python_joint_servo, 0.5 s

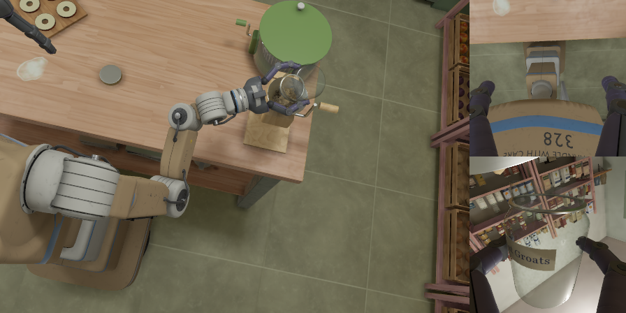R joints 7 22 3 102 60 -25 -76, 421 -658 349, 49 -87 6, 81 48 33, 74, tips 0 -48 146, 0 43 146. L joints 162 -18 -123 79 -22 75 -52, 280 -49 497, 0 0 -100, 0 -100 0, 126, tips 0 75 146, 0 -74 147. Torso joints 725. Camera -63 -475 1175, 30 -7 -95, 19 -97 13
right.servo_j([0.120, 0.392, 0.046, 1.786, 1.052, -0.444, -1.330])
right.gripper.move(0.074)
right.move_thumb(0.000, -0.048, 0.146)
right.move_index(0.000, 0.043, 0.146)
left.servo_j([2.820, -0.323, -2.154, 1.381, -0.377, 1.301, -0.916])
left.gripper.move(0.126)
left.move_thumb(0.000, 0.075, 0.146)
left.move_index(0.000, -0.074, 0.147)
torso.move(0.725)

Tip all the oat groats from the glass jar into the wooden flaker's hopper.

right.servo_j([0.132, 0.399, 0.024, 1.772, 1.063, -0.445, -1.413])
right.gripper.move(0.059)
right.move_thumb(0.000, -0.012, 0.139)
right.move_index(0.000, -0.009, 0.127)
